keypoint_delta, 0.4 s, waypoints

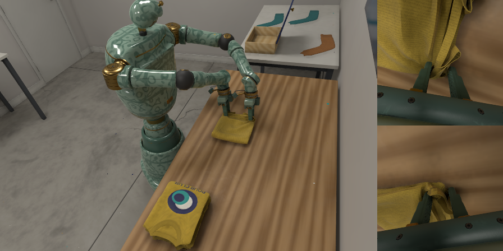R 102 929 1111, 8 97 -25, 40 19 90, 33. L 228 928 1061, 1 98 -22, 39 19 90, 32. Base. Camera 947, -9 66 74, 99 13 0

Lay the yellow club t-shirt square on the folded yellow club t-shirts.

R499502495501500507485496471 L498501495488495472503499509 B500500500
